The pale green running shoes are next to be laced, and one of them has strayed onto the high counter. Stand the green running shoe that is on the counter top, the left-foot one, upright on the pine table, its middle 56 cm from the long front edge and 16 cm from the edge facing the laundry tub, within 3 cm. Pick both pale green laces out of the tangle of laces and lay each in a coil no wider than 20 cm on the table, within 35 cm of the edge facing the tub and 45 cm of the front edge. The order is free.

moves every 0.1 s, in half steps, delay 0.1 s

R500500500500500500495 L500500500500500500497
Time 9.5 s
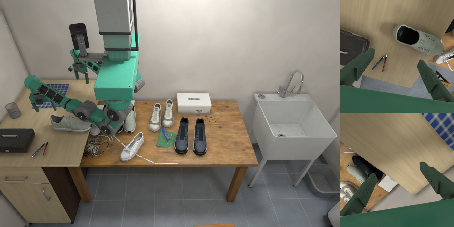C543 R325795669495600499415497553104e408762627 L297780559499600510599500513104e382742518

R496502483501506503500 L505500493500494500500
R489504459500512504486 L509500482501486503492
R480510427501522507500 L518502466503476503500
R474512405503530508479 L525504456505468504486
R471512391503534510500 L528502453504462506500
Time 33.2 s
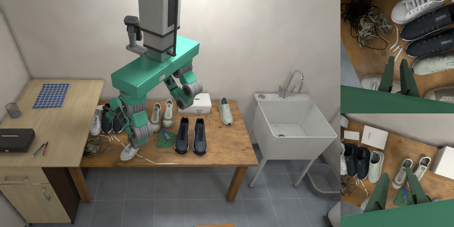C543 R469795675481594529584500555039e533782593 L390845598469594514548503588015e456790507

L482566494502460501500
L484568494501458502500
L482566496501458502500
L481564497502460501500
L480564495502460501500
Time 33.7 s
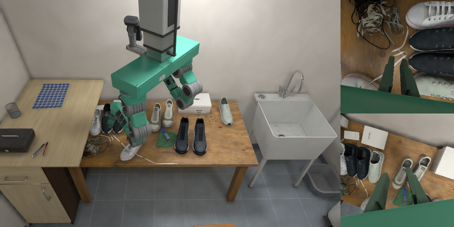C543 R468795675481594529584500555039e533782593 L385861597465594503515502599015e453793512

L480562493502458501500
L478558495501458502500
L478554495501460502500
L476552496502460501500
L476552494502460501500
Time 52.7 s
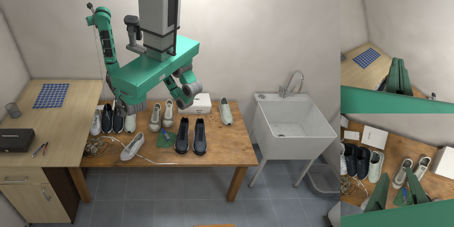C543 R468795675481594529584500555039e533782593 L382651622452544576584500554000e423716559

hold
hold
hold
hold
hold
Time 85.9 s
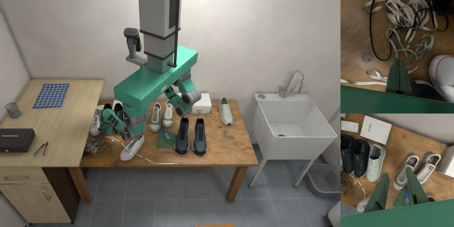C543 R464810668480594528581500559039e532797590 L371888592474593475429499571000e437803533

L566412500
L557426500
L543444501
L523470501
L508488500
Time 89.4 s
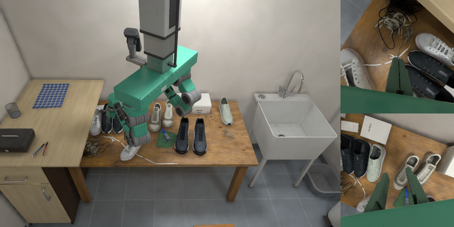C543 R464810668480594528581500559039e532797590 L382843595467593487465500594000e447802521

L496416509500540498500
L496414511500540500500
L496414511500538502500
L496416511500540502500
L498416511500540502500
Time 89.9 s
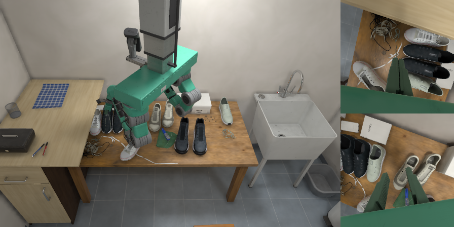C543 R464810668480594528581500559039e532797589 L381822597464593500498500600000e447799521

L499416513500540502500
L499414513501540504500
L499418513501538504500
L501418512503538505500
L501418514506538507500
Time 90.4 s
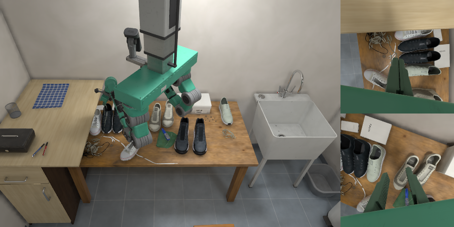C543 R464810668480594528581500559039e532797589 L381801600464592513532499595000e445793523

L499416515506540507500
L499414515506540507500
L501412514506538509500
L503412516506538509500
L503410516506538511500
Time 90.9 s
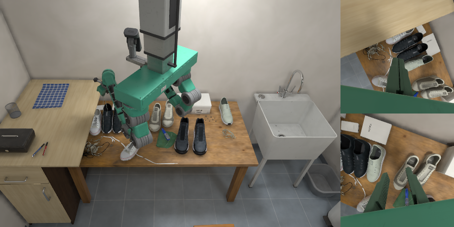C543 R464810668480594528581500559039e532797589 L381780604465589529561498579000e443787525

L501404516508538510500
L501400516510536510500
L501394516510526510500
L501384516512514510500
L501378516512506510500
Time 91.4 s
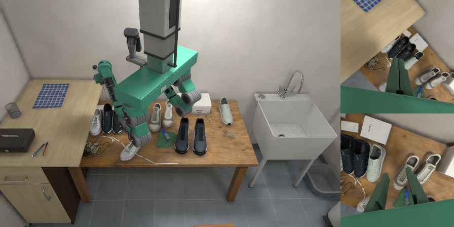C543 R464810668480594528581500559039e532797589 L382755608467583545581500559000e438778530

L501378514512502510500
L501378514515502511500
L503376514517502513500
L501376512519502512500
L502376510519502512500
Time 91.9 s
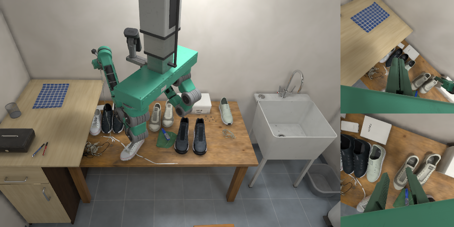C543 R464810668480594528581500559039e532797589 L382725611461574556582500557000e433762538

L502374510519502512500
L502376510519500512500
L502376508519500512500
L501376506519502512500
L501374506519502514500
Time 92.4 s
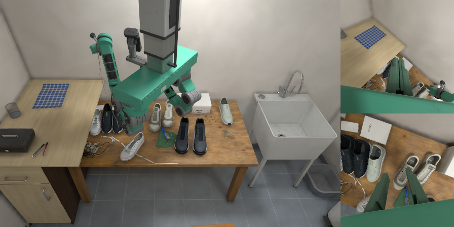C543 R464810668480594528581500559039e532797589 L383694613455560566583500556000e429747545

L499382506519500512500
L501402504517500511500
L500428502512500508500
L500462502507500505500
hold
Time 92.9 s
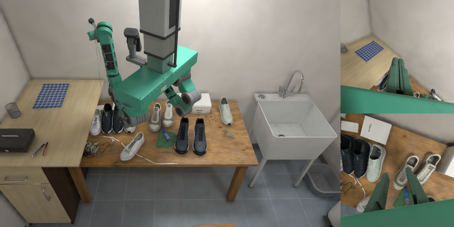C543 R464810668480594528581500559039e532797589 L383670614451547573583500556000e426733550

hold
hold
hold
B499500500
B496498500
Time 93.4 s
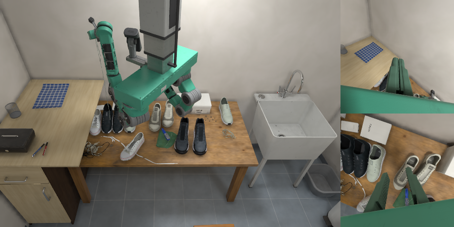C543 R464810668480594528581500559039e532797589 L383669615451546574583500555000e425732550

B492496500
L500500500 B488494500
B483493500
B478491500
B474489500
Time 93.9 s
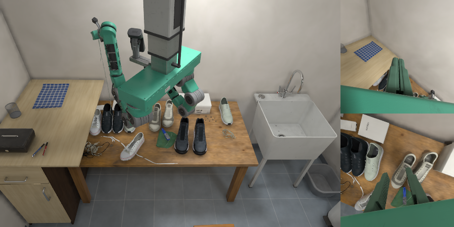C543 R470810667480594528581500559039e538797589 L389669613451546574583500555000e431732549

B470487500
B466485500
B463483500
B459481501
B456480501
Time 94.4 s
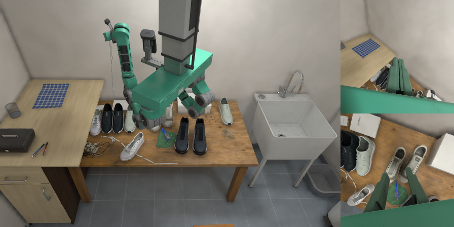C543 R490810664480594528581500559039e556797586 L408669610451547574583500555000e449732546

B451479500
B448478500
B446476500
B444475500
B441474500
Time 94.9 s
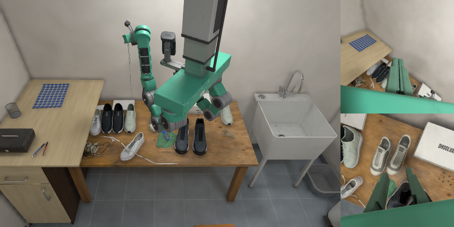C543 R519810659480594528581500559039e584797581 L438669605451546574583500556000e477732542

B438473501
B436472501
B435471500
B434470500
B433470500
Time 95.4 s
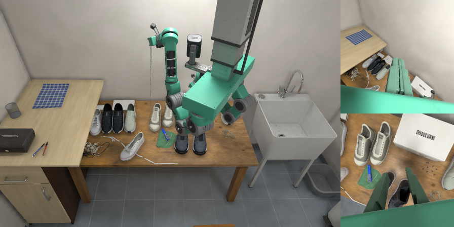C543 R556810653480594528581500559039e621797575 L475669599451547574583500556000e514732536

B432470500
B431470500
B431470501
B431469501
B431469500
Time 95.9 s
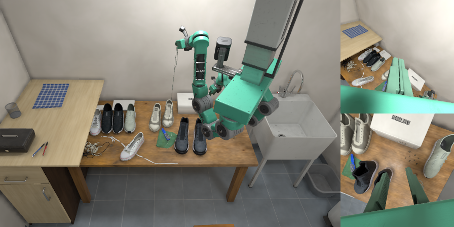C543 R596810646480594528581500559039e661797569 L515669593451547573583500556000e554732529

B431470500
B433471500
B434471501
B436471500
B438472500
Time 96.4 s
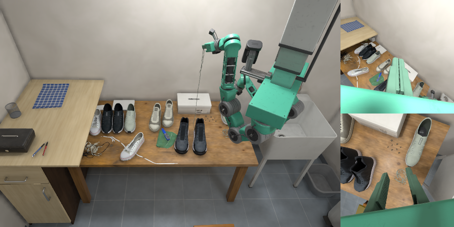C543 R635810640480594528581500559039e700797563 L554669586450547573583500556000e593732523

B439473500
B441474501
B444475501
B447477500
B450478500
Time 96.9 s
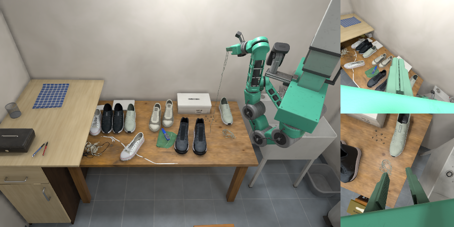C543 R669810635480594528580500559039e735797557 L588669581450547573583500556000e628732517

B453479500
B456481500
B460483500
B464484500
B468485500
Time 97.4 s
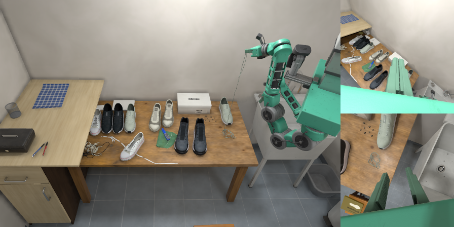C543 R695810630480594528580500559039e762797553 L614669577450547573583500556000e655732513

B472487500
B476490500
B480492500
B485493501
B489495501
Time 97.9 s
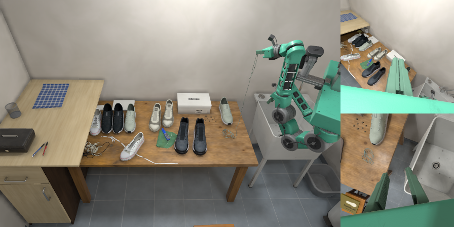C543 R709810628480594528580500559039e777797551 L628669574450546573583500556000e671732511

B494497500
hold
hold
hold
hold
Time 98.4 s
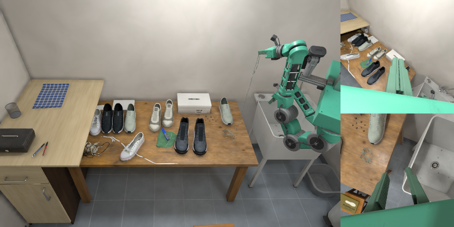C543 R711810628480594528580500559039e781797550 L630669574450546573583500556000e674732510

hold
hold
hold
hold
hold
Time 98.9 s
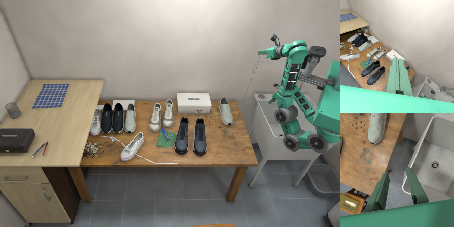C543 R712810628480594528580500559039e781797550 L631669574450546573583500556000e674732510

hold
hold
hold
hold
hold
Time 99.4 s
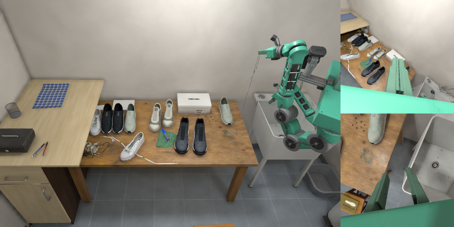C543 R712810628480594528580500559039e781797550 L631669574450546573583500556000e674732510

hold
hold
hold
hold
hold
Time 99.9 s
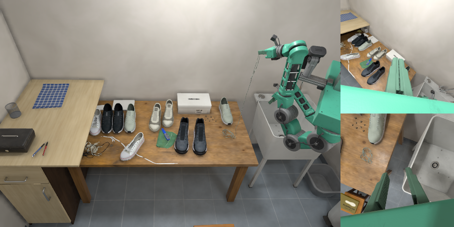C543 R712810628480594528580500559039e781797550 L631669574450546573583500556000e674732510

hold
hold
hold
hold
hold
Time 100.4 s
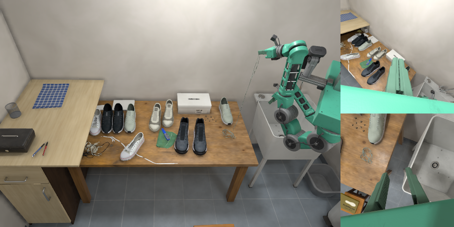C543 R712810628480594528580500559039e781797550 L631669574450546573583500556000e674732510

hold
hold
hold
hold
hold
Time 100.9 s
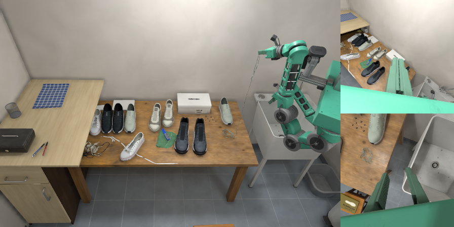C543 R712810628480594528580500559039e781797550 L631669574450546573583500556000e674732510

hold
hold
hold
hold
hold
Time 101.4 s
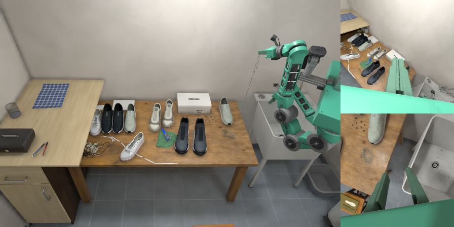C543 R712810628480594528580500559039e781797550 L631669574450546573583500556000e674732510

hold
hold
hold
hold
hold
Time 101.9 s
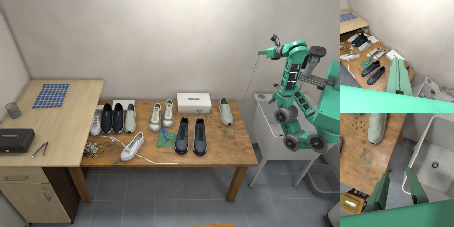C543 R712810628480594528580500559039e781797550 L631669574450546573583500556000e674732510

hold
hold
hold
L500522500496502499500
L500548500493502495500
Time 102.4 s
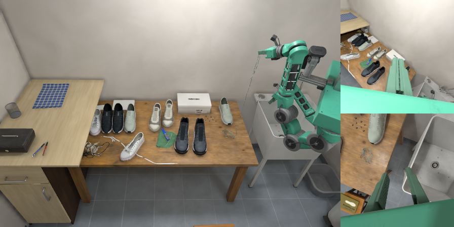C543 R712810628480594528580500559039e781797550 L631669574450547573583500556000e674732510

L500582502488504490500
L501602504483506489500
L500614502479506488500
L500618502479506488500
L500616502481506488500
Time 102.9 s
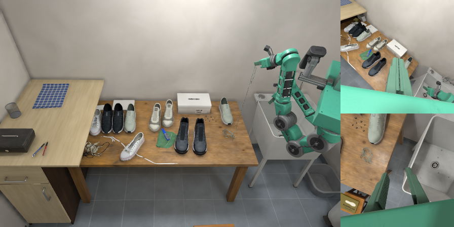C543 R712810628480594528580500559039e781797550 L631692575457559569585500553000e675743507

L500618502479506488500
L500616500479506488500
L501616506479506488500
L496604529483504489500
L495590556486502491500
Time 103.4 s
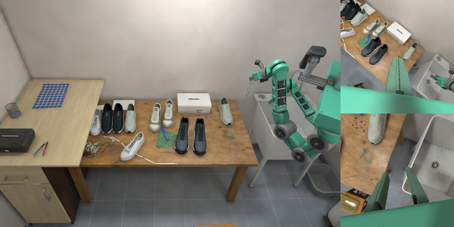C543 R712810628480594528580500559039e781797550 L631720576467573560588500548000e678756501

L509584572486500493500
L530582567489500494500
L553582550491500496500
L566582533491500496500
L573582507491500496500
